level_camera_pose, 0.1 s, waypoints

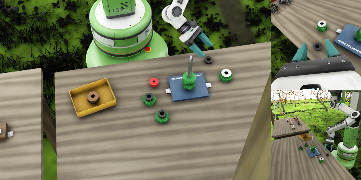R 226 1451 1188, 67 57 -48, -58 0 -82, 62. Base. Camera 1522, -5 83 56, 100 6 0
R557863547567557452442500418062 B500500500

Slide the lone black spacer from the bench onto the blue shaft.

R558865546567557452442500418062 B501500500
